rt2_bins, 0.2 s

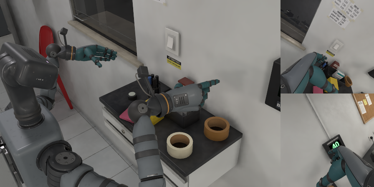R 499 -256 359, 85 44 -28, 51 -82 27, 71, tips 15 -12 123, 16 105 124, 6 43 79, -10 40 71, -21 38 66. L 455 224 268, 41 -85 -33, -89 -45 5, 96, tips 15 12 123, 21 -106 124, 4 -106 125, -13 -107 122, -28 -104 102. Camera -57 -775 862, 45 68 -58, 80 -59 -7

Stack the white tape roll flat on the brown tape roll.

0 128 128 128 128 128 128 65 128 128 128 128 127 128 128 128 124 128 129 125 128 128 126 128 128 128 128 128 128 0 128 128 128 128 128 128 128 128 128 128 128 128 128 128 128
